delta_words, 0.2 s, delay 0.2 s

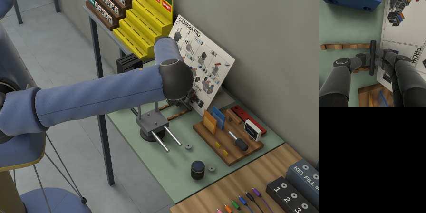R 92 1314 1377, 26 95 17, 81 -31 50, 9, tips 0 -16 176, 15 15 178, -15 15 178. Base. Camera 1342, -1 70 71, 100 1 0

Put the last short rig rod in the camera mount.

R left 14 up 45 near 3 tipnear 2 tipleft 4 close 9t500516493i500486495m500487495 B500500500
